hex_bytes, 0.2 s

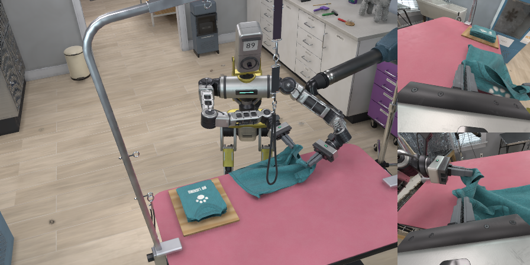R 363 1180 1539, 52 35 -78, -83 0 -56, 4. L 418 1186 1405, -81 34 -47, -50 0 87, 4. Base. Camera 2189, -4 57 82, 100 8 0

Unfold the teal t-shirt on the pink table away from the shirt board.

7647198BF8867AA7C7FFF6DE7A276C7B3768821F38800800800
